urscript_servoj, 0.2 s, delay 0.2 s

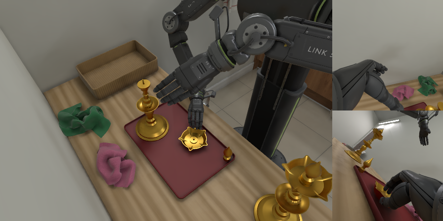R joints 36 42 -104 96 -92 -39 139, 382 -34 875, 44 51 -74, 49 55 67, 16, tips 13 25 105, 17 54 106, 3 53 106, -10 54 102, -23 56 92. L joints 107 49 -92 106 80 -50 84, 573 82 1320, 6 -64 -76, -100 -9 0, 81, tips 13 10 103, 18 -89 104, 3 -90 105, -11 -90 102, -24 -88 86. Torso joints 881. Base. Camera 815 431 1696, -34 -57 -75, -80 59 -8
servoj([0.6251, 0.7362, -1.8120, 1.6704, -1.6125, -0.6740, 2.4250]) # right
rq_move(203) # right
set_thumb([0.013, 0.025, 0.105]) # right
set_index([0.017, 0.054, 0.106]) # right
set_middle([0.003, 0.053, 0.106]) # right
set_ring([-0.010, 0.054, 0.102]) # right
set_little([-0.023, 0.056, 0.092]) # right
servoj([1.8609, 0.8581, -1.6003, 1.8530, 1.3959, -0.8647, 1.4697]) # left
rq_move(0) # left
set_thumb([0.013, 0.010, 0.103]) # left
set_index([0.018, -0.089, 0.104]) # left
set_middle([0.003, -0.090, 0.105]) # left
set_ring([-0.011, -0.090, 0.102]) # left
set_little([-0.024, -0.088, 0.086]) # left
set_torso([0.881])
set_base([0.000, 0.000, 0.0000])

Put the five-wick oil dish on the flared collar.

servoj([0.6219, 0.6846, -1.8132, 1.5881, -1.6369, -0.6791, 2.4703]) # right
set_thumb([0.013, 0.024, 0.105]) # right
set_index([0.017, 0.054, 0.105]) # right
set_middle([0.003, 0.054, 0.106]) # right
set_base([0.000, 0.000, 0.0001])
